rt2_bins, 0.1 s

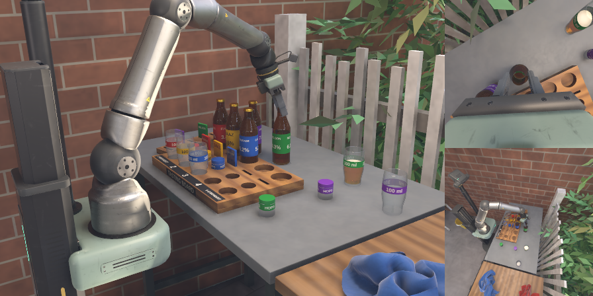R 620 123 177, 31 -13 -94, -38 -93 0, 39. Base. Camera -235 -1000 522, 47 83 -32, 86 -50 -3

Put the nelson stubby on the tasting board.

0 128 128 128 128 128 128 220 128 128 128
